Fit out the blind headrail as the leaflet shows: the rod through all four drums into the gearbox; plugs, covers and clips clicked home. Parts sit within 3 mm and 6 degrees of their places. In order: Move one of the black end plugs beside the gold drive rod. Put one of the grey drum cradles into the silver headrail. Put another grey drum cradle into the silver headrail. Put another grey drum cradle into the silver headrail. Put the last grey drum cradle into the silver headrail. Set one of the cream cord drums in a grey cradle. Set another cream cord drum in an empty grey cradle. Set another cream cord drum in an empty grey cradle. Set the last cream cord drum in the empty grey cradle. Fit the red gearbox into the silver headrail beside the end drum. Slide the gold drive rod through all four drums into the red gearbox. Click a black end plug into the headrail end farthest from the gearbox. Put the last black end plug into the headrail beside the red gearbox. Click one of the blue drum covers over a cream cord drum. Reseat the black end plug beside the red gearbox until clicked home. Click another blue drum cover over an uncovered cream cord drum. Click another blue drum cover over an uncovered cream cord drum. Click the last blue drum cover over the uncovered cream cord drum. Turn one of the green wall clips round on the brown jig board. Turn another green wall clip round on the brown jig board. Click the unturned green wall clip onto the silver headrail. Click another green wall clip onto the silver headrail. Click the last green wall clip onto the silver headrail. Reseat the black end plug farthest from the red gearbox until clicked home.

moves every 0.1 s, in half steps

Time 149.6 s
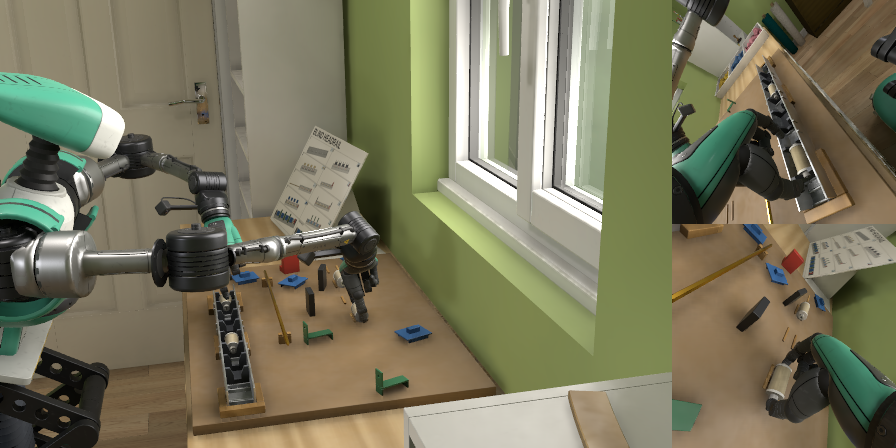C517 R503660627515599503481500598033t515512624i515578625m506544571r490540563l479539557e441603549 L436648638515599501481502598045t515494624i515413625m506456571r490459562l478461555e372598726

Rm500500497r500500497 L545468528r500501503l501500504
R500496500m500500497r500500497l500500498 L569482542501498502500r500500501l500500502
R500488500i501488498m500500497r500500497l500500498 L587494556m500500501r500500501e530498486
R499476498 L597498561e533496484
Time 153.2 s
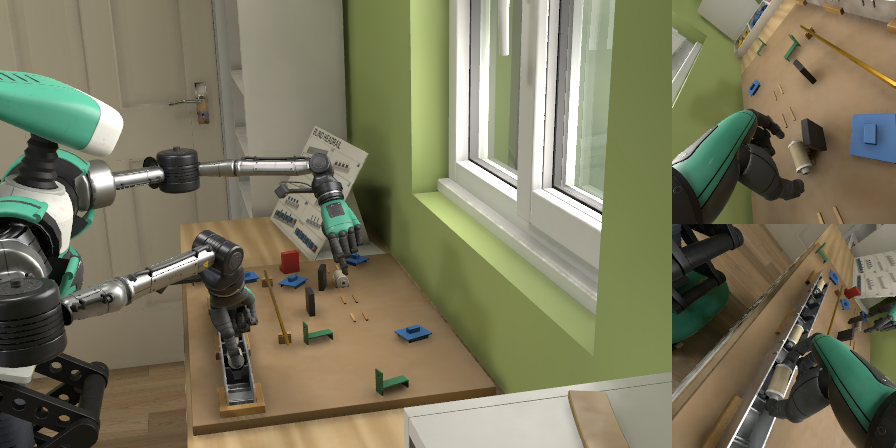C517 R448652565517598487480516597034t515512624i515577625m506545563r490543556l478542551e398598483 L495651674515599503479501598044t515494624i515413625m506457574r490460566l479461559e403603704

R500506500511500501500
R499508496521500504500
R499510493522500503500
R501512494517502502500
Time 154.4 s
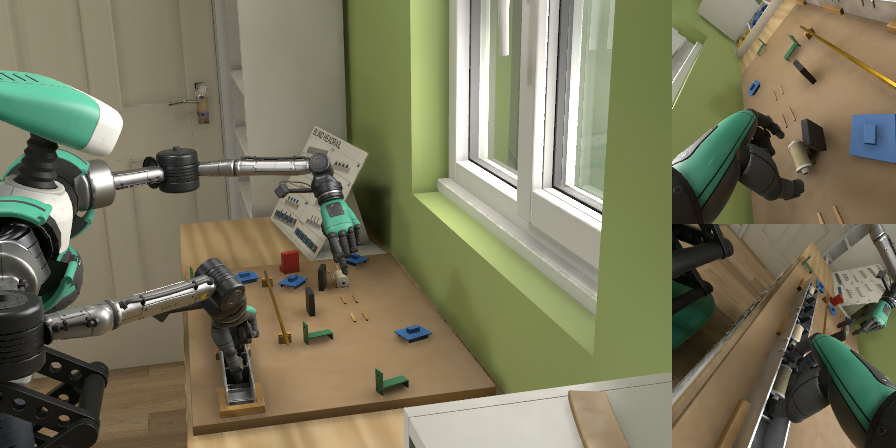C517 R449658565514599504480499598034t515512624i515577625m506545563r490543556l478542551e392602480 L495651674515599503479501598044t515494624i515413625m506457574r490460566l479461559e403603704

L499504498501502502500
L496508495501504502500
L498516497
L499522498
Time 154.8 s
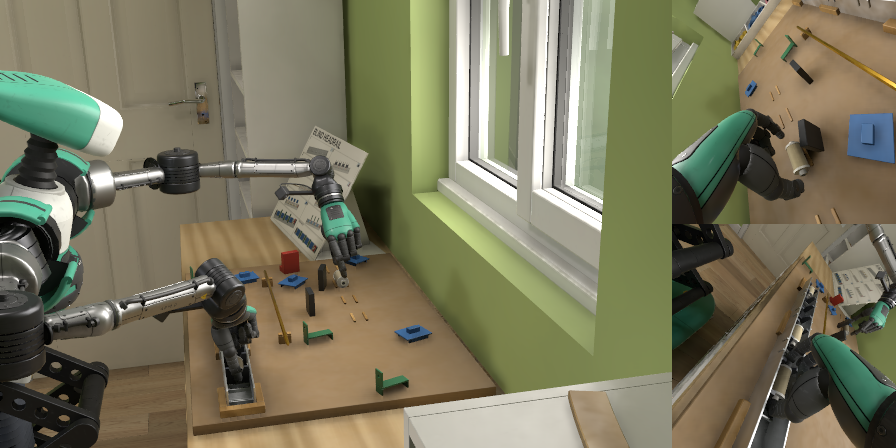C517 R449658565514599504480499598033t515512624i515577625m506545563r490543556l478542551e392602480 L494653674514599503480500598044t515494624i515413625m506457574r490460566l479461559e403604704

L500526500
L500524500
L500516500
L500510500
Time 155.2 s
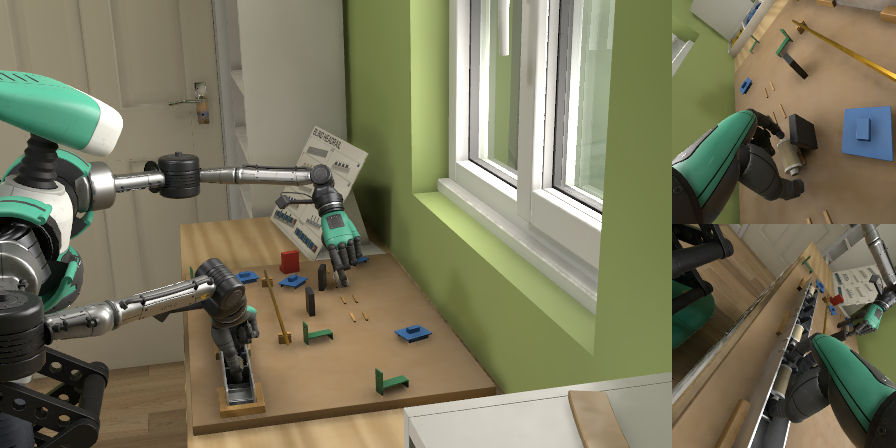C517 R449658565514599504480499598034t515512624i515577625m506545563r490543556l478542551e392602480 L494658674514599503480500598044t515494624i515413625m506457574r490460566l479461559e403606703

hold
hold
hold
R500500500t500506500i500494500 Lt500495500i500505500
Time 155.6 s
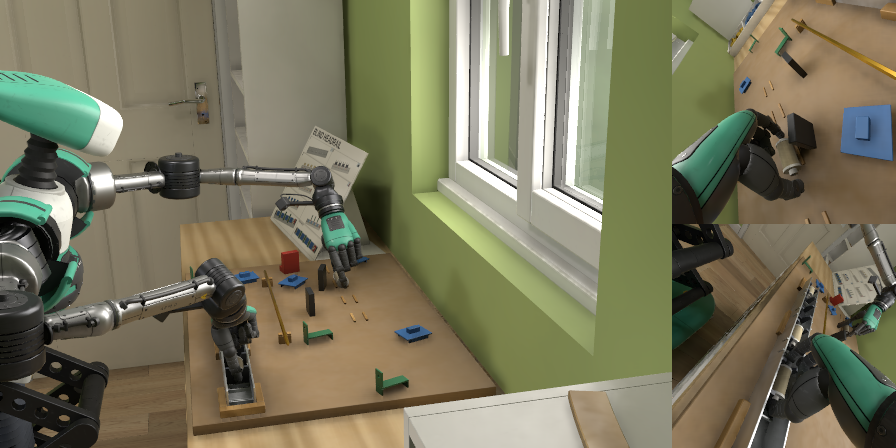C517 R449658565514599504480499598033t515512624i515577625m506545563r490543556l478542551e392602480 L494659674514599503480500598044t515494624i515413625m506457574r490460566l479461559e403607703

R500498500t499500500i500499500
Rt500499500i500501500 Li500505500
Rt500499500i500501500 Lt500496500i500505500
Rt500498500i500502500 Lt500496500i500505500
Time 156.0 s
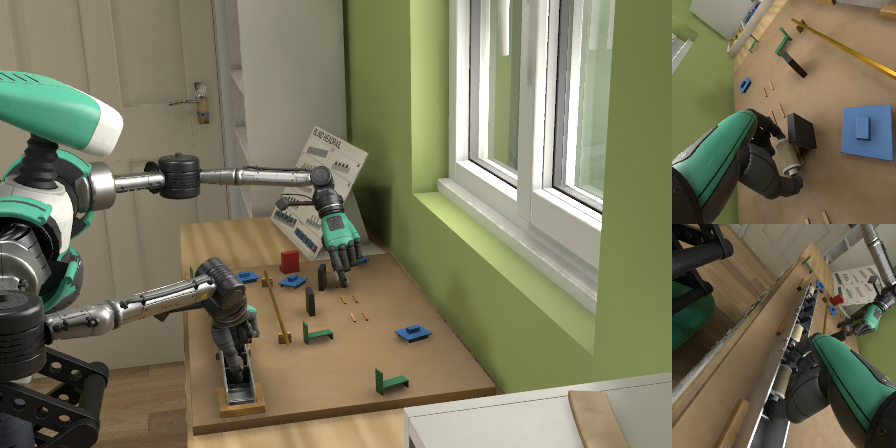C517 R449657565514599504480499598036t515510624i515579625m506545563r490543556l478542551e392602480 L494659674514599503480500598036t515489624i515419625m506457574r490460566l479461559e403607703

R498498501t500497500i500503500 Li500505500
R498486501t500495500i500507500m500499504r500498504l501498502 Lt500499500i500502500
R500472500t500498500m500498507l500499503 Lt500494500i500506500m500500498r500500498l500500499
R500464500m500498507r500498507l501498505 Lt500489499i501510499m500500497r500500497l501500497
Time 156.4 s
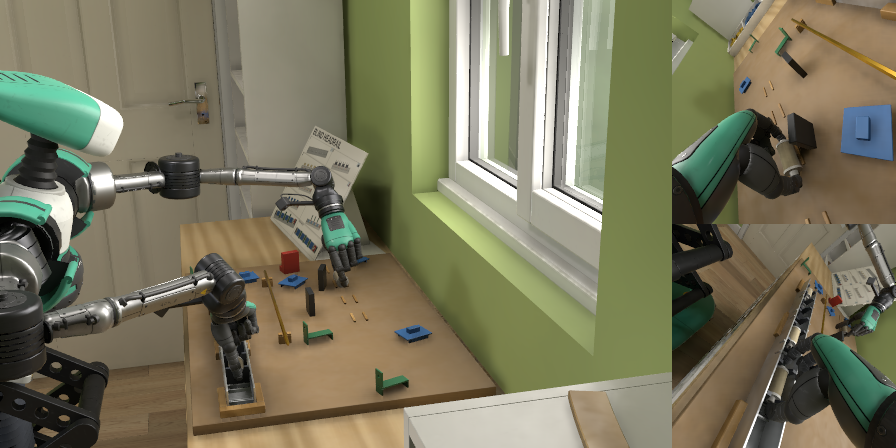C517 R449655565514599504480499598043t514507625i515585626m506543567r490541559l478541553e392601480 L494659674514599503480500598034t515488624i515421625m506457574r490460566l479461559e403607703

R500460500m500500506l500499504 Li501511499m500500497
R498452501m500501504r500500504 Lt500487498i501513498m500500497r500500497l501499497
R500444500m500501503r500500502l500500502 Lt501488499m500500497r500500497
R504436502r500500502 Lm500500497r500500497l500500498
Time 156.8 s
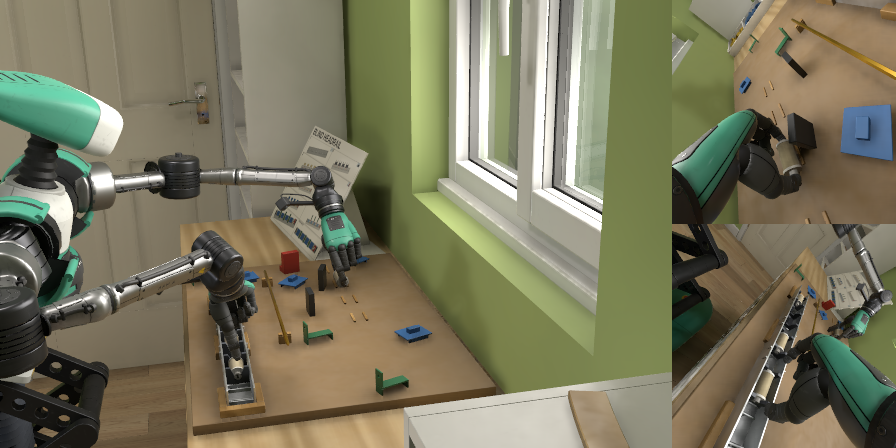C517 R449645565515599504480499598043t515507624i515586625m506544573r490541564l478540557e392600480 L494659674514599503480500598032t515487624i515422625m506457570r490460562l479460555e403607703

R509432505m500500501r500500502l501500502 L500494500m500500497r500500497l500500498
R520450510497500500500 L500472500
R527474512 L500450500m500500497r500499497l500499498
R520492510 L500434500e498468504
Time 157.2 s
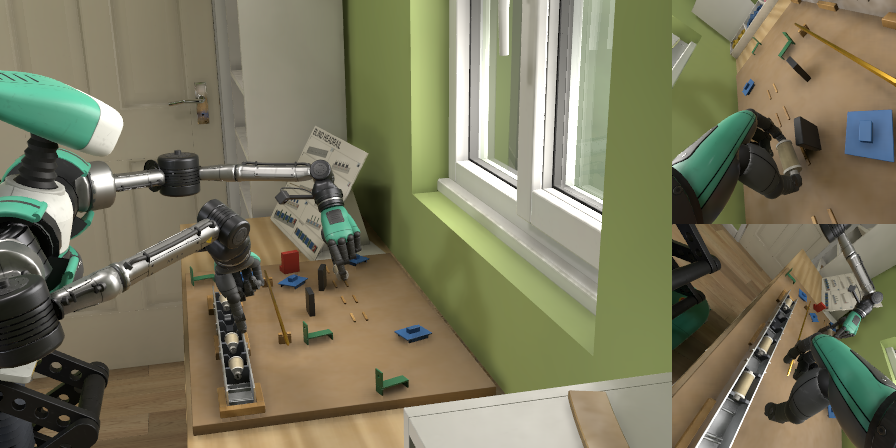C517 R453635567515599503480500598043t515507624i515586625m506544574r490541566l479540559e397597482 L494653674514599503480500598032t515487624i515422625m506457566r490460559l479460553e403605704

Re507490505 L498430497m500500497l500499498e500464503
L491440489t500488499m500499498r499499499
L480456478
L461480457503500500500
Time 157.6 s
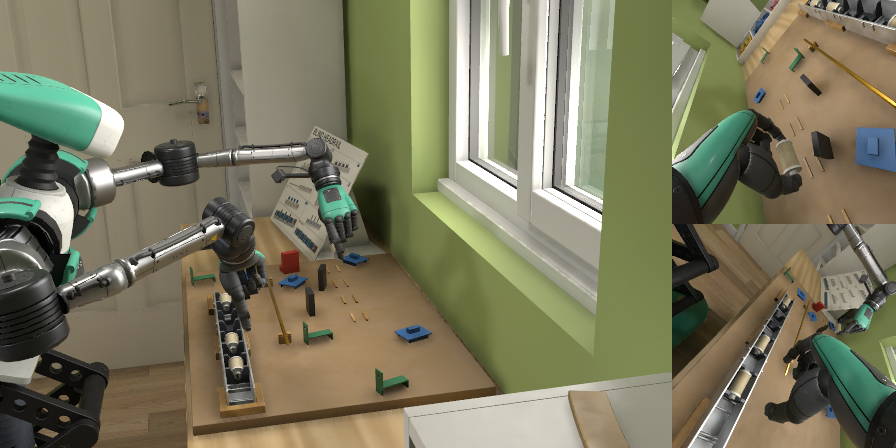C517 R453635567515599503480500598043t515507624i515586625m506544574r490541566l479540559e398596483 L492641672515599503480500598033t515487624i515422625m506456563r490458557l478459551e402599706

L446492438506500501500m500499499r500499499l500499499
L434498422507500502500
L426498416505500503500e471482525
L423498413504500502500e476480519
